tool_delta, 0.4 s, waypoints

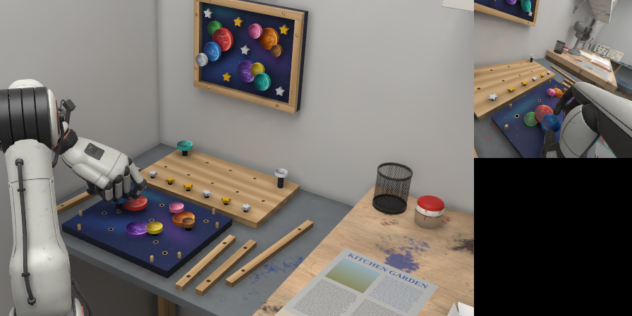R -264 821 1367, 12 96 25, 96 -5 -26, 25, tips 24 34 155, 24 97 157, 9 64 89, -14 61 79, -32 60 72. Base. Camera 886, 2 46 89, 100 -3 0

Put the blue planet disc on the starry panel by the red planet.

R499500503500500500485t501505498i501495498m500499501r499500500l501499500 B500500500
